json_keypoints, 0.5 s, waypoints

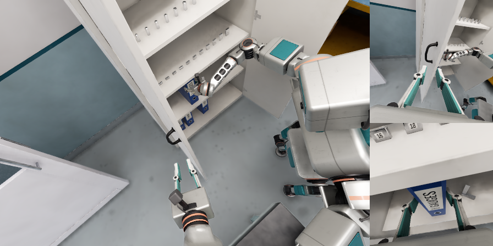R 840 -501 632, 51 -62 -59, -77 -63 -1, 77. L 783 192 1093, 27 -82 -50, -95 -31 0, 30. Camera 660 323 1689, 18 -44 -88, -98 -2 -19
{"right": {"points": [778.6, -425.9, 702.7, 877.7, -470.1, 632.2, 802.8, -531.1, 631.5]}, "left": {"points": [750.2, 291.1, 1152.7, 759.3, 184.4, 1093.1, 806.4, 200.0, 1093.1]}}

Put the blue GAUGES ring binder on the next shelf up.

{"right": {"points": [778.8, -426.1, 702.7, 887.8, -463.2, 633.2, 793.5, -539.9, 632.5]}, "left": {"points": [750.0, 291.4, 1152.7, 759.1, 184.7, 1093.1, 806.2, 200.3, 1093.1]}}
